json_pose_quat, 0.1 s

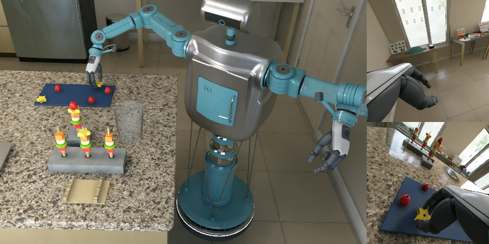R 287 -594 43, -3 9 -100, 97 24 0, 27, tips 15 20 124, 21 66 126, 4 59 126. L 456 509 291, 34 -37 -87, -73 -68 0, 14, tips 15 -27 124, 15 -67 125, 7 -44 74. Base. Camera 1266 604 991, -65 -44 -62, -59 81 4
{"right": {"position": [0.287, -0.594, 0.043], "rotation": [0.039, -0.617, -0.785, -0.029], "gripper": 0.027, "thumb": [0.015, 0.020, 0.124], "index": [0.021, 0.066, 0.126], "middle": [0.004, 0.059, 0.126]}, "left": {"position": [0.456, 0.509, 0.291], "rotation": [0.104, 0.885, -0.387, 0.236], "gripper": 0.014, "thumb": [0.015, -0.027, 0.124], "index": [0.015, -0.067, 0.125], "middle": [0.007, -0.044, 0.074]}, "base": [0.000, 0.000, 0.000]}

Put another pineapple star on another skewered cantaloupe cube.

{"right": {"position": [0.306, -0.569, 0.069], "rotation": [0.039, -0.626, -0.778, -0.034], "gripper": 0.012, "thumb": [0.015, 0.022, 0.124], "index": [0.021, 0.065, 0.125], "middle": [0.004, 0.052, 0.125]}, "left": {"index": [0.016, -0.066, 0.125], "middle": [0.006, -0.044, 0.074]}}
